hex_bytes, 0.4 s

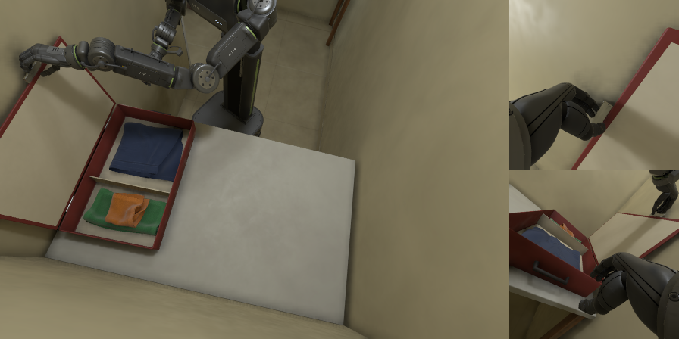R -352 945 754, -20 91 -36, -42 -41 -81, 44, tips 12 11 105, 17 67 106, 3 68 105, -11 68 102, -23 69 92. L -563 643 526, -71 63 -31, 69 71 -13, 20, tips 13 -24 104, 18 -58 105, 4 -55 105, -10 -56 102, -24 -57 92. Base. Camera 1097, 9 93 35, 99 -10 0

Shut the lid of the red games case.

80080080080080080075A8008008008008008008008008008008008008008008007FA806803800800800C688008008007FE80E806800800800800800800800800800800800800
